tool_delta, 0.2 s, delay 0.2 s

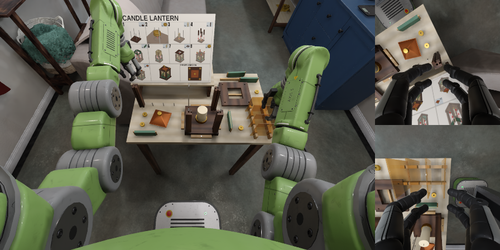R 345 571 394, 0 100 0, 1 0 -100, 40, tips 19 -28 147, 18 28 147, -18 28 147, -18 -28 147. L -256 526 563, 0 100 0, -87 0 49, 23, tips 18 19 147, 18 -19 147, -18 -20 146, -18 19 147. Base. Camera 1556, 0 87 50, 100 0 0

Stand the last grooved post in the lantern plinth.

R500500501500500500499i500500500m500500500r500500500 L500498515500499500499t500501499i500499499m500500500r500500500 B500500500
